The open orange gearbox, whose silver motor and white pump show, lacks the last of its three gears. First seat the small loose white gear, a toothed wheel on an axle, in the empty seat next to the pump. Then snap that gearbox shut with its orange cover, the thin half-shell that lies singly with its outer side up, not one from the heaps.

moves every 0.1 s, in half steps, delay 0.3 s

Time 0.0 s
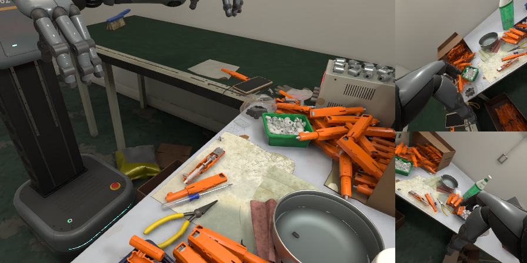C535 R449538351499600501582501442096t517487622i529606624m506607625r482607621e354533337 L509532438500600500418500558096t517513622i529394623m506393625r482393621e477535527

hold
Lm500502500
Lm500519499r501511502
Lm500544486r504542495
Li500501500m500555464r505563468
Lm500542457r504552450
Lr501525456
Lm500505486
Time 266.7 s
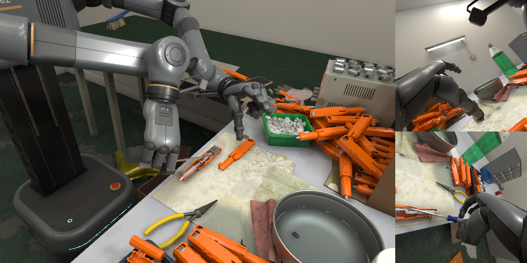C535 R479595357469595504517509402001t516533607i525556608m506545563r486543557e401527361 L534582378534551421469585542073t533514621i530390621m506460565r487462559e480547504

R500500500
hold
hold
R500500500502502501500
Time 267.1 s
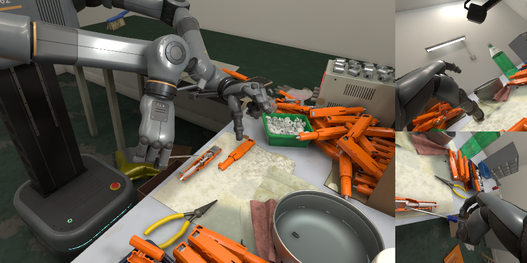C535 R477595359467594505513510401001t516533607i525556608m506545563r486543557e402527361 L534582378534551421469585542073t533514621i530390621m506460565r487462559e480547504

R500502500505502504500 L499500497499502502500
R500502500509504505500 L499502497
R499504502511506504500 L499504497501502503500
R499506502513506506500 L497502497501504503500
R500506500516506508500 L495502496501504503500
R500506500516506508500 L495504496499504502500
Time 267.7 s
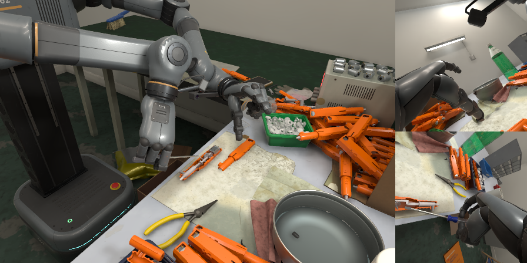C535 R477596359464593510510515402001t516533607i525556608m506545563r486543557e403528362 L534582378533552421469585542073t533514621i530390621m506460565r487462559e480548504

R499508502516508508500 L495504496499504502500
R499506502515508507500 L497504497501504503500
R499504502513506506500 L499502497
R500502500509504503500 L499500497499502502500
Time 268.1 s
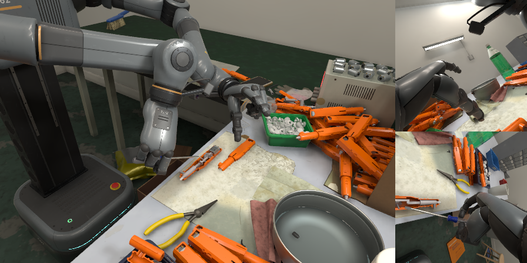C535 R476597360460589523504527404001t516533607i525556608m506545563r486543557e405530365 L533583377529552420468584544073t533514621i530390621m506460565r487462559e480548504

R500502500506502502500
hold
hold
hold
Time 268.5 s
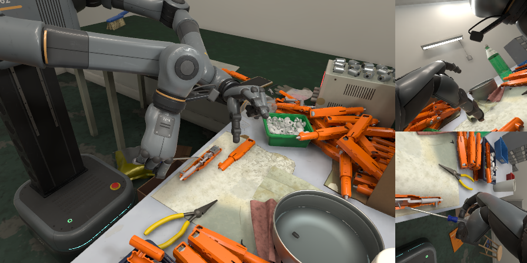C535 R476598360458585532499535406001t516533607i525556608m506545563r486543557e406531367 L532583376527553420468584545073t533514621i530390621m506460565r487462559e480549503

R502500501
R504502501
R504504501
R502504501
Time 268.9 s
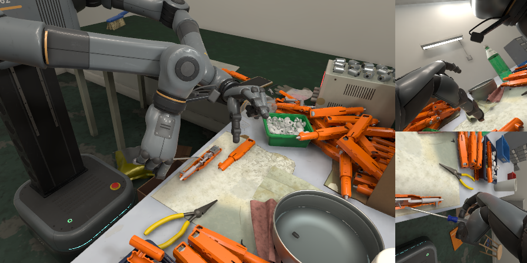C535 R476598360457584533499536407001t516533607i525556608m506545563r486543557e406532367 L532583376527553420468584545073t533514621i530390621m506460565r487462559e480549503

R501502503
hold
R503500503
R503500505
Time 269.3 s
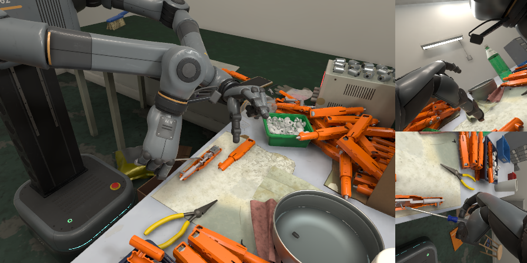C535 R477599361457584533499536407001t516533607i525556608m506545563r486543557e407532368 L532583376527553420468584545073t533514621i530390621m506460565r487462559e480549503

hold
R501498503
hold
R503500503
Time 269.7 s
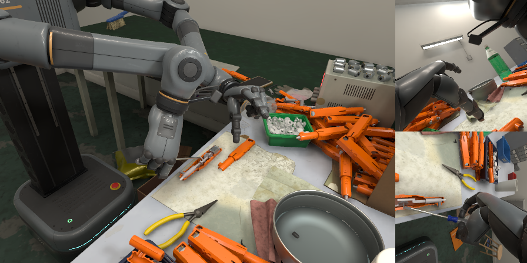C535 R477599361457584533499536407001t516533607i525556608m506545563r486543557e408532369 L532583376527553420468584545073t533514621i530390621m506460565r487462559e480549503

hold
hold
R499498496t503506498
R498496493
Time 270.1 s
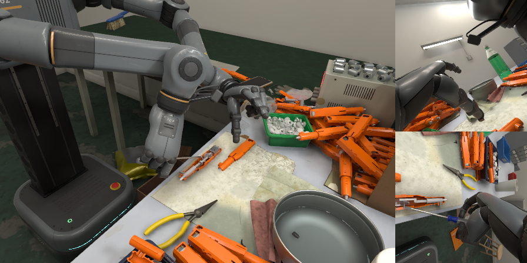C535 R478599362457584533499536407001t516533607i525556608m506545563r486543557e408532370 L532583376527553420468584545073t533514621i530390621m506460565r487462559e480549503

R498496493
R500496494
R498496493
R498496493
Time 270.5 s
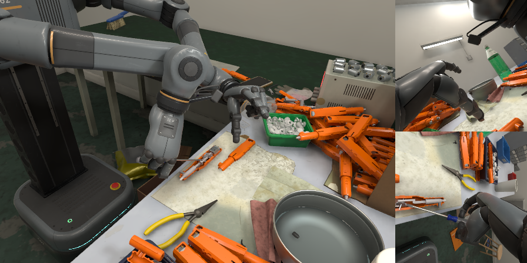C535 R478598361457584533499536407002t518533608i525556608m506545563r486543557e408532369 L532583376527553420468584545073t533514621i530390621m506460565r487462559e480549503

hold
R501500498
hold
hold
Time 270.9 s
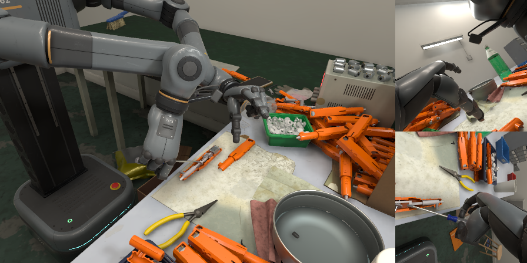C535 R477598359458584533499536407002t518533608i525556608m506545563r486543557e408532369 L532583376527553420468584545073t533514621i530390621m506460565r487462559e480549503

R499498502
R497498503
R497498503
hold
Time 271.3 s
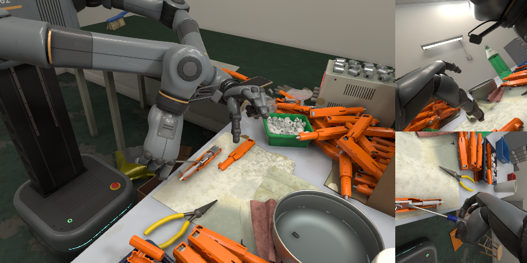C535 R478598359457584533499536407002t518533608i525556608m506545563r486543557e408532369 L532583376527553420468584545073t533514621i530390621m506460565r487462559e480549503

R499498502
R499498504
R499498504
R499498502
Rt501506497i500494496
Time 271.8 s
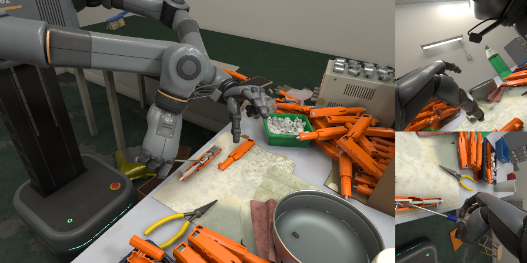C535 R477597360457584533499536407002t518533608i525556608m506545563r486543557e407532368 L532583376527553420468584545073t533514621i530390621m506460565r487462559e480549503

hold
hold
R496496501
R492492499
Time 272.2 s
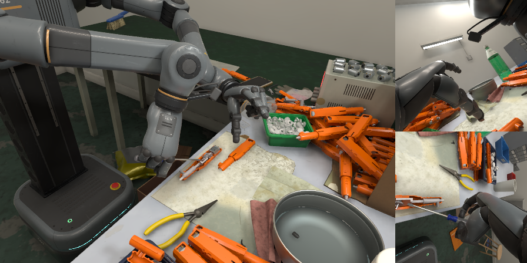C535 R477597360457584533499536407001t517533607i525556608m506545563r486543557e407531368 L532583376527553420468584545073t533514621i530390621m506460565r487462559e480549503

R489492494
R487494489
R482496483e484488480
R481498481
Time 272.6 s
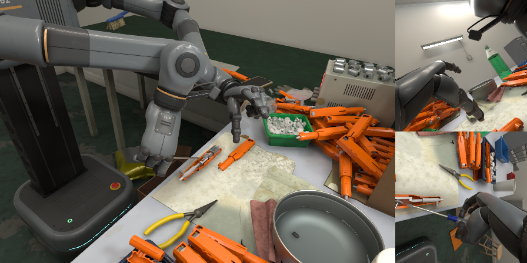C535 R476596360458584533499536407001t517533607i525556608m506545563r486543557e406531366 L532583376527553420468584545073t533514621i530390621m506460565r487462559e480549503

R480498478
R480500478
R482498479 L500500500
R481500481
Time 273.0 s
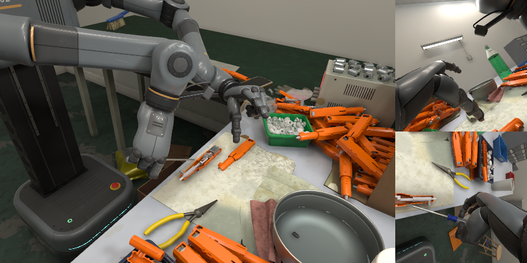C535 R472595357458584533499536407001t517533607i525556608m506545563r486543557e402529361 L532583376527553420468584545073t533514621i530390621m506460565r487462559e480549503

R484500484
R489502488
R494504492
R497504497
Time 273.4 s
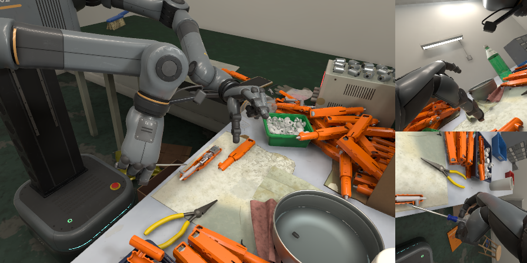C535 R468595352458584533499536407001t517533607i525556608m506545563r486543557e398529357 L532584376527553420468584545073t533514621i530390621m506460565r487462559e480549503

R498504499
hold
R500502500
R500504500
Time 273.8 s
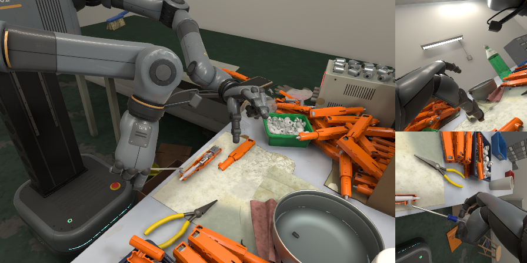C535 R467596351458584533499536407001t517533607i525556608m506545563r486543557e397529356 L532584376527553420468584545073t533514621i530390621m506460565r487462559e480549503

hold
R500502500
hold
hold
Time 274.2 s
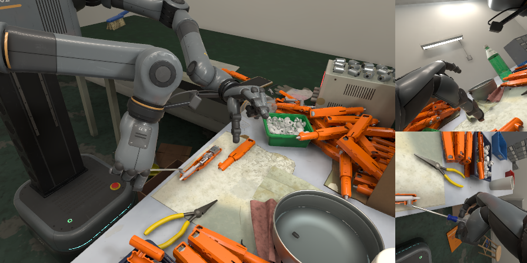C535 R467597351457584533499536407001t517533607i525556608m506545563r486543557e397529356 L532584376527553420468584545073t533514621i530390621m506460565r487462559e480549503

hold
R500496500
R501494503
R504492506
R508492509
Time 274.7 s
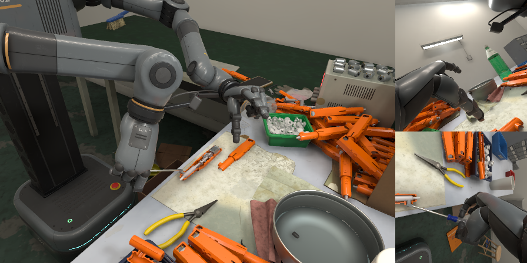C535 R467597351457584533499536407001t517533607i525556608m506545563r486543557e397529356 L532584376527553420468584545073t533514621i530390621m506460565r487462559e480549503

R511494512
R514496515
R514498520
R516500522
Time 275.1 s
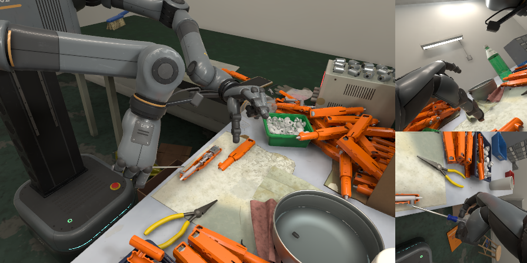C535 R468595352458584533499536407001t517533607i525556608m506545563r486543557e398529358 L532584376527553420468584545073t533514621i530390621m506460565r487462559e480549503

R518502521
R518502521
R516502520
R513502517
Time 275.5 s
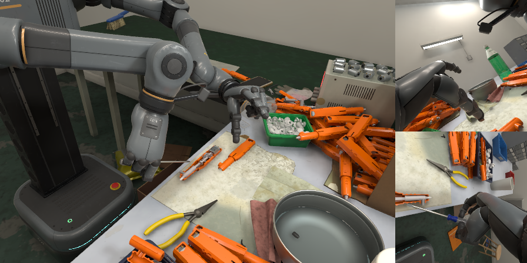C535 R472595357457584533499536407001t517533607i525556608m506545563r486543557e402530362 L532584376527553420468584545073t533514621i530390621m506460565r487462559e480549503

R510502514t500506498
R509504510
R506506506
R503504503
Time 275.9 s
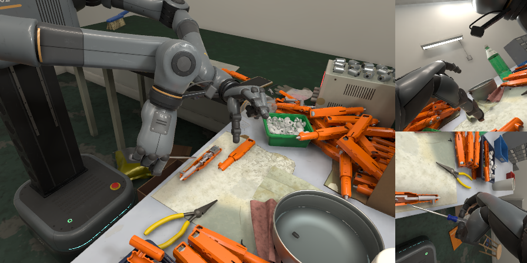C535 R475596361457584533499536407001t517533607i525556608m506545563r486543557e405530365 L532584376527553420468584545073t533514621i530390621m506460565r487462559e480549503

R501502503
hold
hold
R503502499501502503500
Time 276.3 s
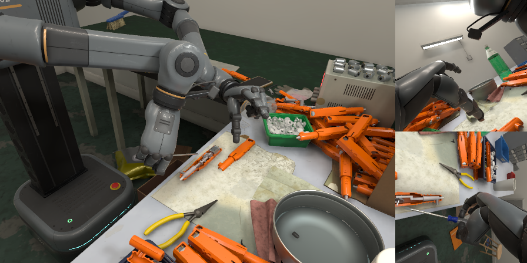C535 R476597362457584533499536407001t516533607i525556608m506545563r486543557e406531367 L532584376527553420468584545073t533514621i530390621m506460565r487462559e480549503

R503504497500504506500
R501506496499506508500
R501504498500504506500
R501502498
hold
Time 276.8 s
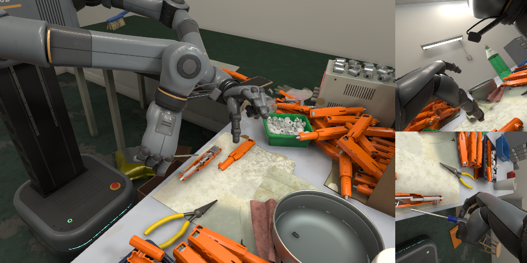C535 R476597361455583534496536407001t516533607i525556608m506545563r486543557e409532371 L532584376527553420468584545073t533514621i530390621m506460565r487462559e480549503

hold
hold
R500502500
R501504498
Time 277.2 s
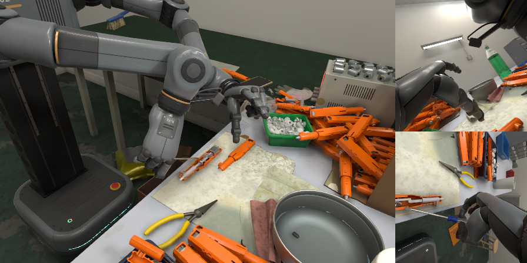C535 R476598361454582534494536407001t516533607i525556608m506545563r486543557e410533372 L532584376527553420468584545073t533514621i530390621m506460565r487462559e480549503

hold
hold
hold
R500502500
hold
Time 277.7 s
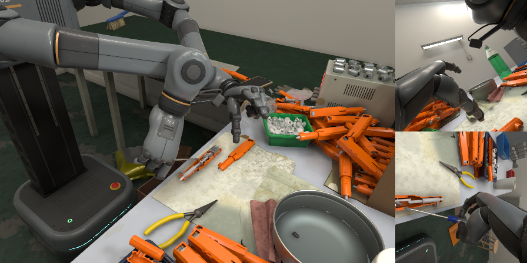C535 R477598361454582534494536407001t516533607i525556608m506545563r486543557e410533372 L532584376527553420468584545073t533514621i530390621m506460565r487462559e480549503

R500502500
hold
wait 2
R499500502497502501500
R499498504497504501500
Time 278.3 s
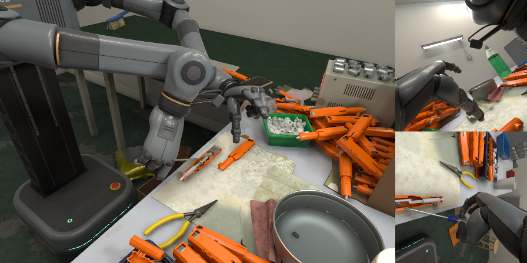C535 R477599361454582534494536407001t516533607i525556608m506545563r486543557e410533372 L532584376527553420468584545073t533514621i530390621m506460565r487462559e480549503

R499496504498504499500
R499494504496502499500
R499496504496502499500
R499496504496502499500
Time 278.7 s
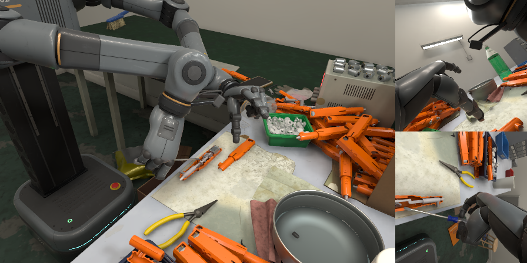C535 R476599361455582534492534406001t516533607i525556608m506545563r486543557e410533372 L532584376527553420468584545073t533514621i530390621m506460565r487462559e480549503

R499496502498504499500
R499498502498502499500t503506498
R502500501
R503500499
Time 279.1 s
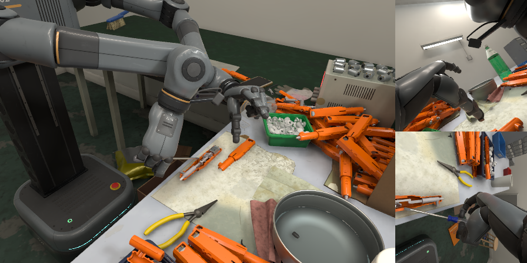C535 R476598362456584533491532406001t516533607i525556608m506545563r486543557e409533372 L532584376527553420468584545073t533514621i530390621m506460565r487462559e480549503

R503500497
R503500497
hold
hold
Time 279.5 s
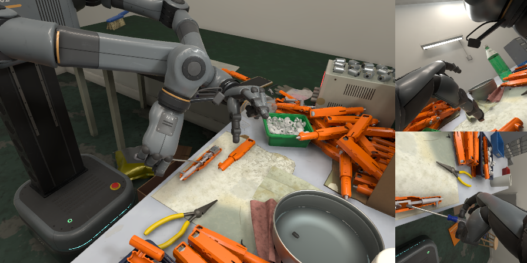C535 R477598362456584532490531406001t517533607i525556608m506545563r486543557e410533372 L532584376527553420468584545073t533514621i530390621m506460565r487462559e480549503

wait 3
R499498502
R499496504
R501494504
R501494504
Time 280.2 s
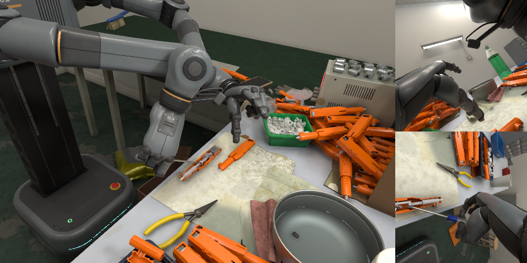C535 R477598362456584532490531406001t517533607i525556608m506545563r486543557e410533373 L532584376527553420468584545073t533514621i530390621m506460565r487462559e480549503

R499496504
R499496504e499490497
R499496504
R499494504
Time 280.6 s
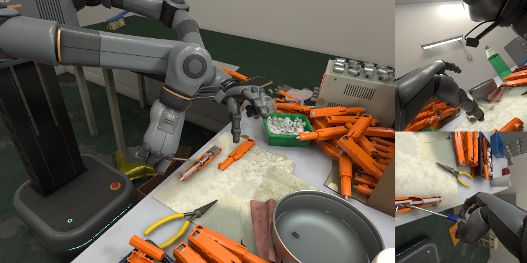C535 R477597363456584532490531406001t517533607i525556608m506545563r486543557e410532372 L532584376527553420468584545073t533514621i530390621m506460565r487462559e480549503

R499494504
R499496504
hold
R500498500
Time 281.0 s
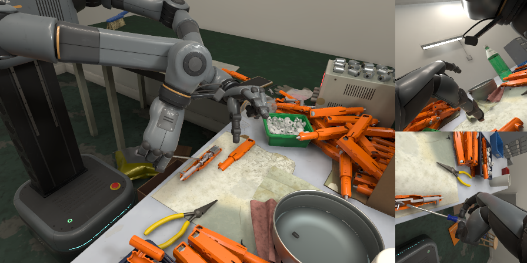C535 R477596364456584532490531406001t517533607i525556608m506545563r486543557e410531372 L532583376527553420468584545073t533514621i530390621m506460565r487462559e480549503

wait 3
R499502497
R499502497502500501500
R501502498503500499500
R501502498
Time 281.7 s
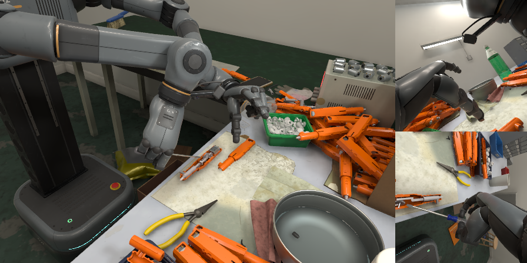C535 R477595364456584532490531406001t517533607i525556608m506545563r486543557e410530372 L532584376527553420468584545073t533514621i530390621m506460565r487462559e480549503

hold
R501502498502500501500
R501502498503498499500
R501502498503498499500
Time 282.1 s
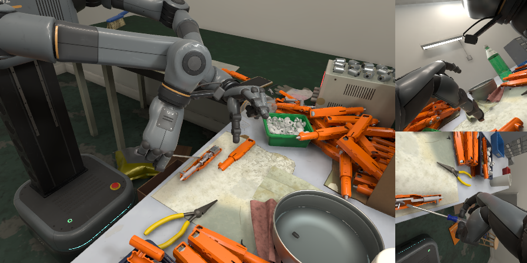C535 R477596363457584533490532406001t517533607i525556608m506545563r486543557e409531371 L532584376527553420468584545073t533514621i530390621m506460565r487462559e480549503

hold
R500502500502500501500
R501502498503500499500
R501502498
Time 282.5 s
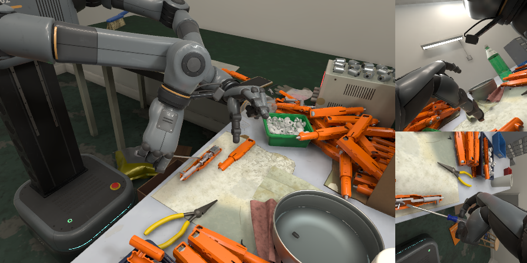C535 R477596363457583534491534406001t517533607i525556608m506545563r486543557e409531371 L532584376527553420468584545073t533514621i530390621m506460565r487462559e480549503

R499502497
R501502498502498501500
R501502498
R500502500503500499500
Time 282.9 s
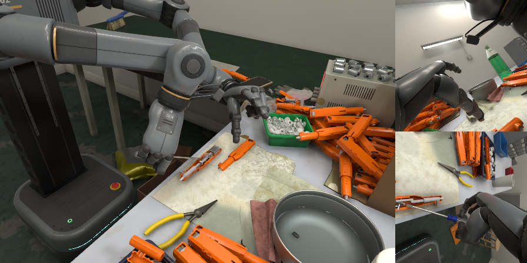C535 R477597362457583535492535407001t517533607i525556608m506545563r486543557e409531371 L532584376527553420468584545073t533514621i530390621m506460565r487462559e480549503

R499502497
hold
R501500498502498501500
hold
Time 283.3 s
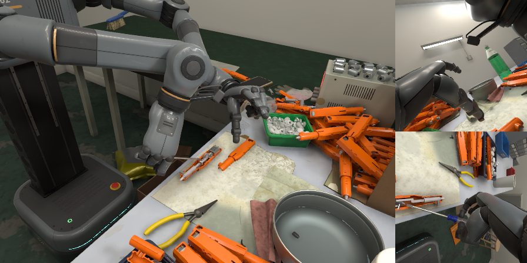C535 R477597362457583536492537407001t517533607i525556608m506545563r486543557e409532371 L532584376527553420468584545073t533514621i530390621m506460565r487462559e480549503

R501502498503500499500
hold
R501502498
hold
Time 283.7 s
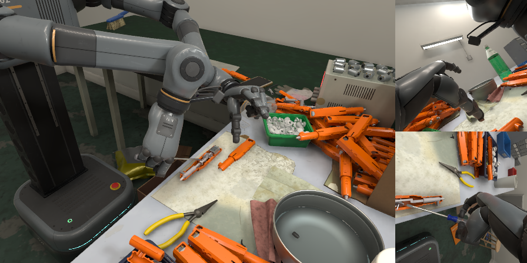C535 R477597362457582537493538408001t517533607i525556608m506545563r486543557e409532371 L532584376527553420468584545073t533514621i530390621m506460565r487462559e480549503

hold
hold
hold
R500500500
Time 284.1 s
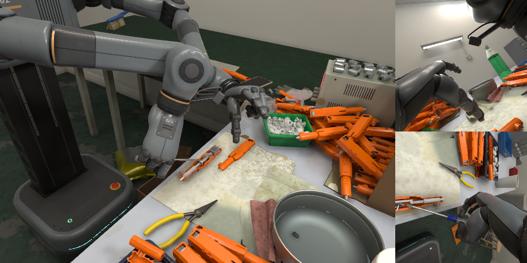C535 R477598361457582538493538408001t517533607i525556608m506545563r486543557e409532371 L532584376527553420468584545073t533514621i530390621m506460565r487462559e480549503

R500502500
hold
R500502500
R500502500
R500504500t500506498
hold
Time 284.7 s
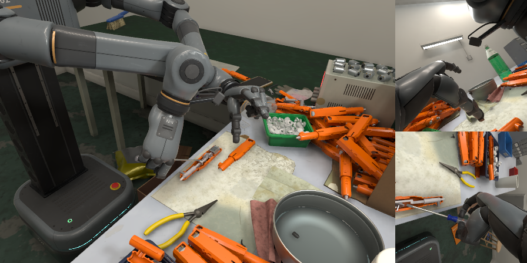C535 R477598361457582538493538408001t517533607i525556608m506545563r486543557e409532371 L532584376527553420468584545073t533514621i530390621m506460565r487462559e480549503

R502502501
R502502501
R502502501
hold
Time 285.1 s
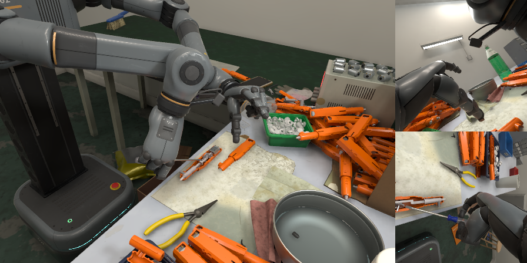C535 R477599362457582538493538408001t516533607i525556608m506545563r486543557e409533371 L532584376527553420468584545073t533514621i530390621m506460565r487462559e480549503

hold
hold
R497490501
R498480499501498498500
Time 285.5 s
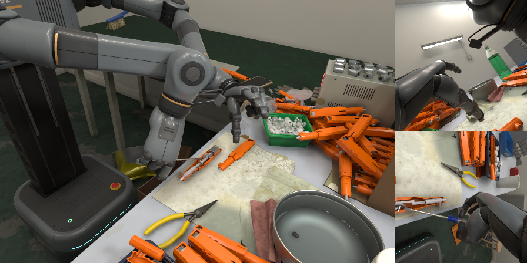C535 R478599362457582538493538408001t516533607i525556608m506545563r486543557e410533372 L532584376527553420468584545073t533514621i530390621m506460565r487462559e480549503

R503480492500500494500
R509486486495500490500
R518490479492500480500
R524494472489502471500
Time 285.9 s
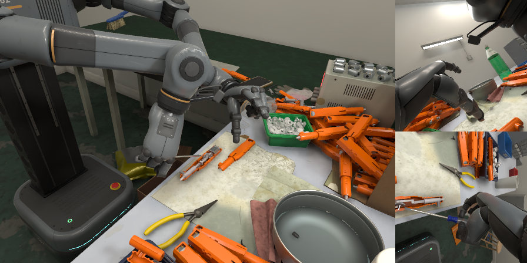C535 R478597361458583537494539408001t516533607i525556608m506545563r486543557e409532370 L532584376527553420468584545073t533514621i530390621m506460565r487462559e480549503

R525504468487502468500
R529512465487500468500
R531524464488500473500e484506484
R529534465491500476500e489508490
